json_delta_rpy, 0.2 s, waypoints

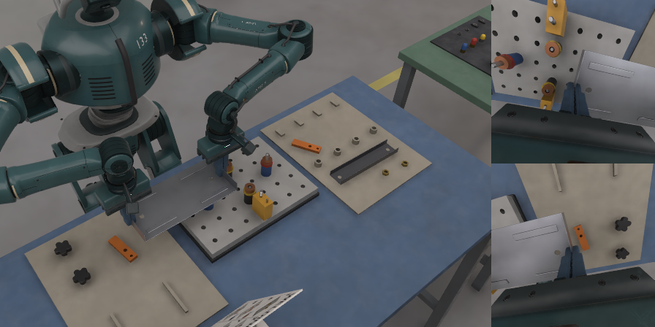R 382 -160 993, 0 0 -100, -1 -100 0, 1. L 385 102 992, -1 0 -100, -1 -100 1, 1. Base. Camera 1125 -440 1971, -53 45 -72, 62 78 3

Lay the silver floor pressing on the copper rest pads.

{"right": {"position": {"x": -0.3, "y": -0.9, "z": 0.7}, "rotation": {"roll": 0.0, "pitch": -0.2, "yaw": 0.2}, "grip": 0.00}, "left": {"position": {"x": 0.1, "y": 1.4, "z": 1.7}, "rotation": {"roll": -0.5, "pitch": 0.1, "yaw": 0.1}, "grip": 0.00}, "base": {"forward": 0.6, "left": 29.7, "turn_left": 0.0}}
